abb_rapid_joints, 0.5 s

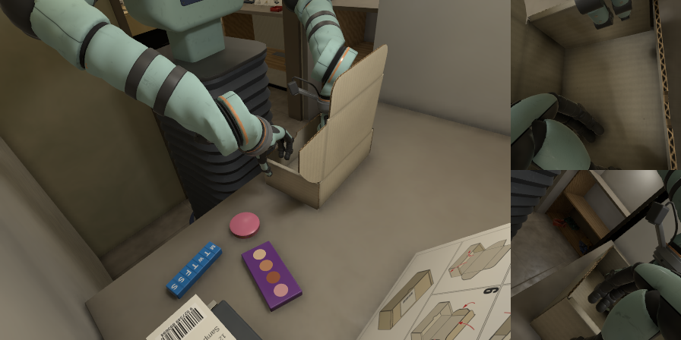R joints 74 61 -103 79 -38 55 61, 457 -224 912, -1 14 -99, -9 99 14, 40, tips 13 13 104, 18 66 105, 4 66 105. L joints 74 -9 -64 26 86 -80 24, 486 -86 866, -33 36 -87, -61 63 49, 39, tips 13 -13 105, 18 -64 105, 4 -65 105. Torso joints 334. Base. Camera 775 -571 1286, -57 52 -63, 74 66 -12
T_ROB_R: MoveAbsJ [74.2,60.9,-102.9,79.2,-38.1,55.2,60.7], vmax, fine, tool0;
T_ROB_R: g_MoveTo 40.3;
T_ROB_R: Set_thumb [12.7,12.9,104.5];
T_ROB_R: Set_index [18.2,66.0,105.0];
T_ROB_R: Set_middle [3.7,65.7,105.1];
T_ROB_L: MoveAbsJ [73.6,-8.9,-64.4,25.5,86.1,-79.8,24.1], vmax, fine, tool0;
T_ROB_L: g_MoveTo 38.7;
T_ROB_L: Set_thumb [12.9,-13.1,104.5];
T_ROB_L: Set_index [17.6,-63.6,105.1];
T_ROB_L: Set_middle [3.5,-65.1,105.2];
Set_torso [334.3];
Set_base [0.0,0.0,0.0];

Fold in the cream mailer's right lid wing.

T_ROB_R: MoveAbsJ [73.8,73.8,-100.4,90.9,-27.6,41.4,78.0], vmax, fine, tool0;
T_ROB_R: g_MoveTo 40.4;
T_ROB_R: Set_thumb [13.1,12.2,104.4];
T_ROB_R: Set_middle [3.6,65.3,105.3];
T_ROB_L: MoveAbsJ [74.0,-10.7,-64.3,21.4,86.2,-78.8,21.8], vmax, fine, tool0;
T_ROB_L: g_MoveTo 53.5;
T_ROB_L: Set_thumb [13.0,-13.0,104.5];
T_ROB_L: Set_index [17.6,-83.0,104.3];
T_ROB_L: Set_middle [3.7,-74.7,106.9];
Set_base [0.1,-0.1,0.0];
